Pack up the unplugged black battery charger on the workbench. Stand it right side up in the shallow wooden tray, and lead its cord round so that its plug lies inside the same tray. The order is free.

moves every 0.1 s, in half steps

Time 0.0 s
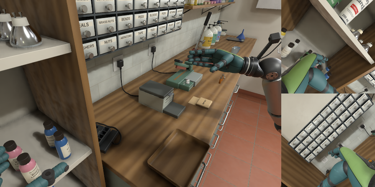C532 R557549381406509467466488593096t515488623i521606624m504606625r487607622l472604602e664616377 L459561290522511597598497478096t515512623i521394624m504394625r487393622l472396602e525624232

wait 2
Ri501500500r500489501l500498501
Ri502500500m501500500r500458494l502476507
Rm502500500r502437467l506446496
Rm502500500r503452448l507440467
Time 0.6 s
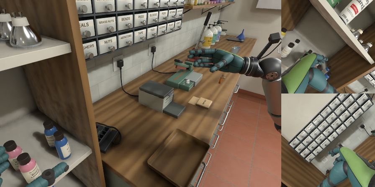C532 R557549381406509467466488593096t515488623i523605624m505606625r488560612l475574609e664616377 L459561290522511597598497478096t515512623i521394624m504394625r487393622l472396602e525624232

Ri501500500l505464455
Rl501491467
Rl500501485
Rr500500498l500501496
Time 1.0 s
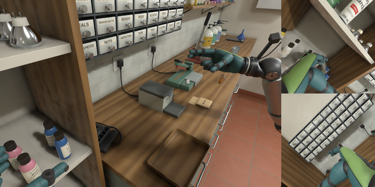C532 R557549381406509467466488593096t515488623i524605624m506606625r490540570l479538562e664616377 L459561290522511597598497478096t515512623i521394624m504394625r487393622l472396602e525624232

R494504498506496501500r500500496l500501497
R485512496518490499500r500500498
R473518493529486499500r500500498
R465522491538480499500
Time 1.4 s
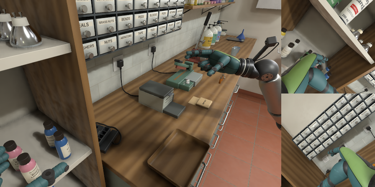C532 R554552380408514462460477589096t515488623i524605624m506606625r490540567l478539560e666614378 L459561290522511597598497478096t515512623i521394624m504394625r487393622l472396602e525624232

R460526487542476498500
R458526486545476497500
R456528486546476498500
R456528486546474498500
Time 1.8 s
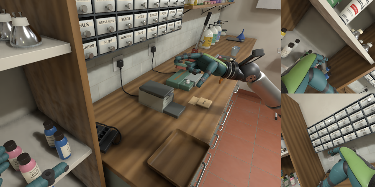C532 R545558377416529454445451568096t515488623i524605624m506606625r490540567l478539559e669604388 L459561290522511597598497478096t515512623i521394624m504394625r487393622l472396602e525624232

R456530486548474499500
R456530486546474498500
R458526486545476497500
R465522489538480497500
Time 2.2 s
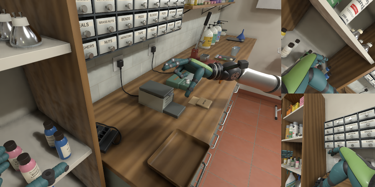C532 R536565374426547452435433535096t515488623i524605624m506606625r490540567l478539559e667583401 L459561290522511597598497478096t515512623i521394624m504394625r487393622l472396602e525624232

R470522489534482497500e472418534
R467524490538480499500e459472515
R460524487542478498500
R456526481546474500500
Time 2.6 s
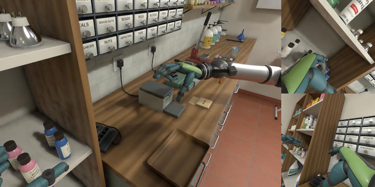C532 R528570372433561457430428506096t515488623i524605624m506606625r490540567l478539559e658575405 L459561290522511597598497478096t515512623i521394624m504394625r487393622l472396602e525624232

R456528481548474499500
R456528481550474500500
R455528483550474500500
R455530483548474499500
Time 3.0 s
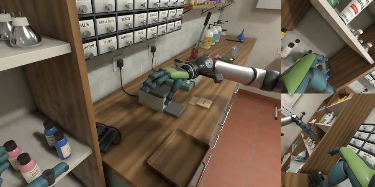C532 R519577368441575470433434467096t515488623i524605624m506606625r490540567l478539559e643578404 L459561290522511597598497478096t515512623i521394624m504394625r487393622l472396602e525624232

R456530481546476498500
R458530482546476498500
R458530482548476499500e435466494
R456530481549474497500
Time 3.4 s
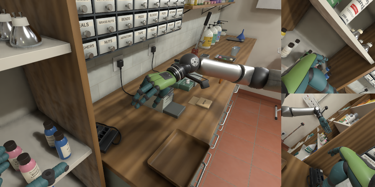C532 R509584365447584488441453434096t515488623i524605624m506606625r490540567l478539559e628573402 L459561290522511597598497478096t515512623i521394624m504394625r487393622l472396602e525624232

R456530481549474497500
R451536481548474499500
R447542482546476498500
R437550484542478498500
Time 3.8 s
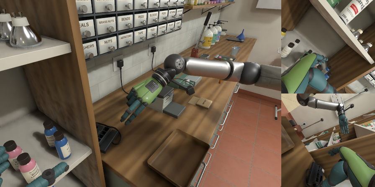C532 R499592361449585508456482412096t515488623i524605624m506606625r490540567l478539559e612567398 L459561290522511597598497478096t515512623i521394624m504394625r487393622l472396602e525624232

R429558489533482499500
R433556495522490501500e434492456
R440552498513494501500e444482463
R453538504e459488469
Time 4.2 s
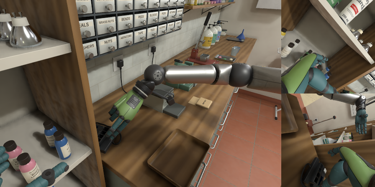C532 R484604360448583519465500406096t515488623i524605624m506606625r490540567l478539559e597565388 L459561290522511597598497478096t515512623i521394624m504394625r487393622l472396602e525624232

R465528505502500501500e470502474
R480518502
hold
hold
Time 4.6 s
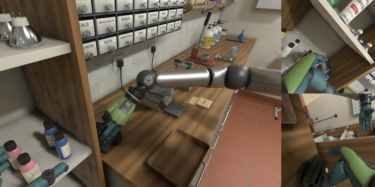C532 R479609361448583520465500406096t515488623i524605624m506606625r490540567l478539559e593565384 L459561290522511597598497478096t515512623i521394624m504394625r487393622l472396602e525624232

R497500501i500498501
R485510504t500501500i500496501m500499500
R475524509t500513504i500491503m500493501r500501498l501500499
R469534511t500502501i500498500m500498500r500500499l501500500
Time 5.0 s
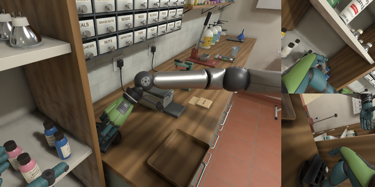C532 R476611362448583520465500406096t515491624i524600626m506604626r490540566l479539559e590567381 L459561290522511597598497478096t515512623i521394624m504394625r487393622l472396602e525624232

R467540512500502500500t500508502i500498500m500497500
R470542509t500498499i500503499
R477540508
R486530507
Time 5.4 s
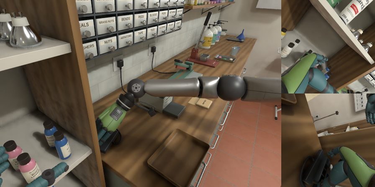C532 R470620364448583520464500407093t515494624i524601625m506601626r490540566l479539559e584570372 L459561290522511597598497478096t515512623i521394624m504394625r487393622l472396602e525624232

R489524504t500499500
R495514502
hold
Ri500499500
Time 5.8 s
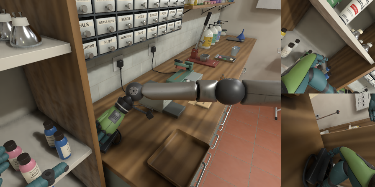C532 R469623364448583520464500407096t514491624i523602625m506601626r490540566l479539559e582572369 L459561290522511597598497478096t515512623i521394624m504394625r487393622l472396602e525624232

Rt501502501
Ri500497500m500498500
Ri500494500m500496500
Rt501501500
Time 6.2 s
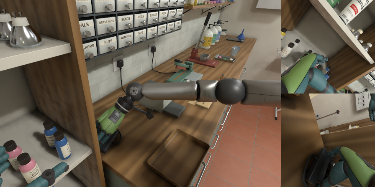C532 R469623365448583520464500407093t514491624i523598625m506599626r490540566l479539559e582572369 L459561290522511597598497478096t515512623i521394624m504394625r487393622l472396602e525624232

Ri501495500m500496500
Ri501495500m500496500
Ri501494500m500496499
R500500500i500500501m500495500
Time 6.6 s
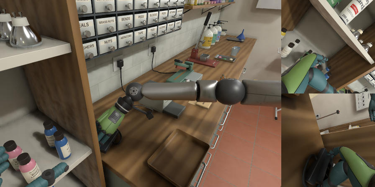C532 R469623364448583520464500407088t514490623i524593625m506594625r490540566l479539559e582572369 L459561290522511597598497478096t515512623i521394624m504394625r487393622l472396602e525624232

Ri500501500m500495500
Rt500505501i500498500m500499500
Rt501521503i500489500m500492499r500500499l500500499
Rt501538502i499481500m500484498r500500497l500500497
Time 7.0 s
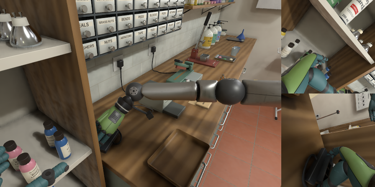C532 R469623364448583520464500407085t515493624i524593625m506593625r490540566l479539559e582572369 L459561290522511597598497478096t515512623i521394624m504394625r487393622l472396602e525624232

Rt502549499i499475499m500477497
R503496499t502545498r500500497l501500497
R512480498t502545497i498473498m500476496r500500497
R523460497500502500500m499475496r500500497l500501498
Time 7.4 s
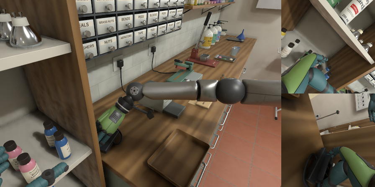C532 R470622364448583520464500407081t515497625i524593625m507593625r490540562l479539555e583571371 L459561290522511597598497478096t515512623i521394624m504394625r487393622l472396602e525624232

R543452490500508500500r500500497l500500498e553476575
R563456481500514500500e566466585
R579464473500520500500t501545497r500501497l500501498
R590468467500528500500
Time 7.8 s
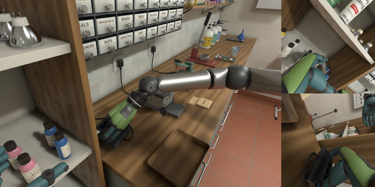C532 R482612361450583526455501411082t516496624i524593625m506592625r491540559l479540553e597565388 L459561290522511597598497478096t515512623i521394624m504394625r487393622l472396602e525624232

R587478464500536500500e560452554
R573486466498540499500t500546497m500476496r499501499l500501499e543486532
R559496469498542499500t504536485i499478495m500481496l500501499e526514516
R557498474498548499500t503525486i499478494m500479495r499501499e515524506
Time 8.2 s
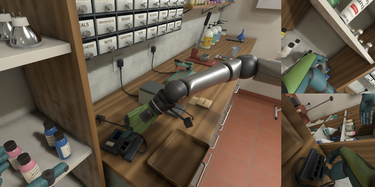C532 R499609355460583539432501427004t517545620i522562623m506565621r490541557l478542551e607560396 L459561290522511597598497478096t515512623i521394624m504394625r487393622l472396602e525624232

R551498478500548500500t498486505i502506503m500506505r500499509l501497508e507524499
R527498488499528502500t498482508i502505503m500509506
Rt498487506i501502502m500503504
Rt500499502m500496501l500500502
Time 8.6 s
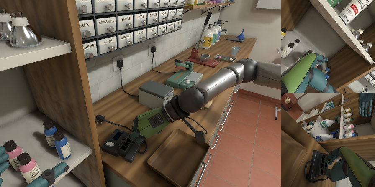C532 R506609352468583546418500443014t515535623i524563625m506564625r490540565l479539559e608564396 L459561290522511597598497478096t515512623i521394624m504394625r487393622l472396602e525624232

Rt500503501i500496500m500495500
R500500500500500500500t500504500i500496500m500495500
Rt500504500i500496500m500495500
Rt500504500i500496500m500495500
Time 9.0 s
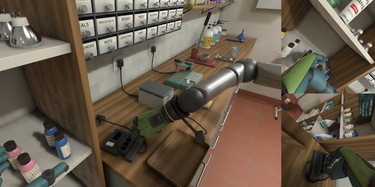C532 R506609352468583546418500443004t515539624i524558625m506557625r490540566l479539560e608564396 L459561290522511597598497478096t515512623i521394624m504394625r487393622l472396602e525624232

Rt500504500i500496500m500495500
Rt500496500i500502500m500502500
R495502502497490497500t500489500i500508500m500509500
R489504504493480491500t500483500i500514500m500515500
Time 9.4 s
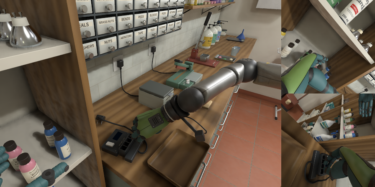C532 R506609352468584544419500441007t515537624i524558625m506558625r490540566l479539560e608563396 L459561290522511597598497478096t515512623i521394624m504394625r487393622l472396602e525624232

R484504506490472487500t500482500i500517500m500517500
R480504507487466484500t500482500i500517500m500517500
R476504509486462483500t500482500i500517500m500517500
R476504509486460483500t500482500i500517500m500517500
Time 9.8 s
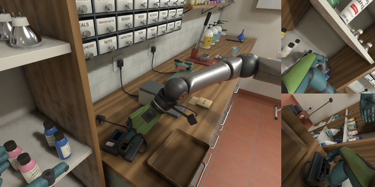C532 R502610353469590529436503423052t515514625i524580625m506580626r490540566l479539560e606558396 L459561290522511597598497478096t515512623i521394624m504394625r487393622l472396602e525624232

R478502506487464486500t500482500i500517500m500517500
R481502503488470488500t500483500i500514501m500517500
R486502503491476490500t500489499i500511500
R490502502494484493500
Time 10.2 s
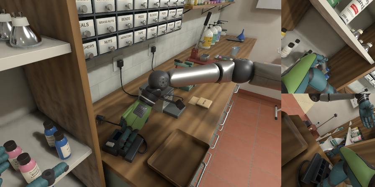C532 R498611354473595514455501411094t515492624i524601626m506601626r490540566l479539560e600562391 L459561290522511597598497478096t515512623i521394624m504394625r487393622l472396602e525624232

R496500500497490497500
Rt500499500
hold
R500502500
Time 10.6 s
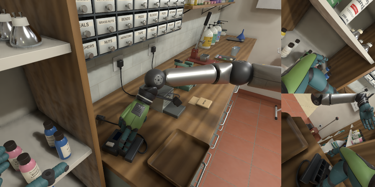C532 R497611354473596512459500409096t515490624i524603625m506603626r490540566l479539560e598563389 L459561290522511597598497478096t515512623i521394624m504394625r487393622l472396602e525624232

hold
hold
R499518502
R496536505
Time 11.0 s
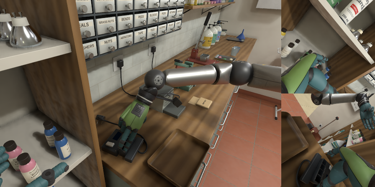C532 R497613354473596512459500409096t515491624i524603625m506603626r490540566l479539560e598564389 L459561290522511597598497478096t515512623i521394624m504394625r487393622l472396602e525624232

R493544506
R491542507
R491536505
R492526503
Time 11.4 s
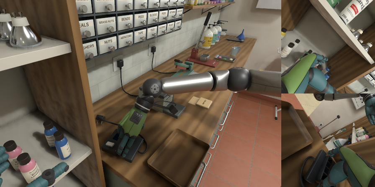C532 R496621356474596512459500409096t515491624i524603625m506603626r490540566l479539560e597569387 L459561290522511597598497478096t515512623i521394624m504394625r487393622l472396602e525624232

R496514500
hold
hold
hold
